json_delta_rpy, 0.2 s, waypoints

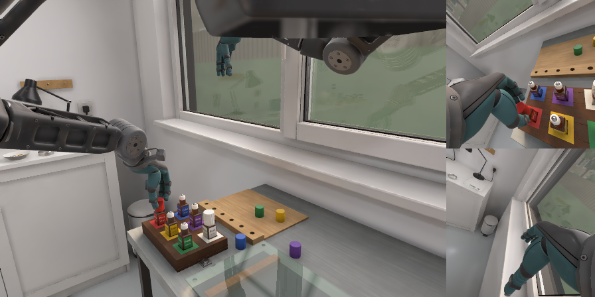R 672 -44 421, 0 0 -100, 100 1 0, 96, tips 15 -12 123, 21 106 124, 4 106 125, -13 107 122. L 403 224 99, 0 -1 -100, -89 45 0, 33, tips 15 -23 124, 23 -71 125, 7 -71 125, -10 -41 66. Camera -325 234 432, 93 -25 -27, -26 -96 -3

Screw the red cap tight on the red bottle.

{"right": {"position": {"x": -0.3, "y": -0.6, "z": -0.3}, "rotation": {"roll": -0.1, "pitch": 0.0, "yaw": -0.1}}, "left": {"position": {"x": 0.1, "y": -0.9, "z": -1.0}, "rotation": {"roll": 0.5, "pitch": 0.0, "yaw": 26.0}, "grip": 0.35, "thumb": {"thumb_x": -0.4, "thumb_y": -0.4, "thumb_z": -0.3}, "index": {"index_x": 0.0, "index_y": 0.2, "index_z": 0.0}, "middle": {"middle_x": 0.0, "middle_y": 0.1, "middle_z": 0.0}, "ring": {"ring_x": 0.0, "ring_y": 0.0, "ring_z": 0.1}}}
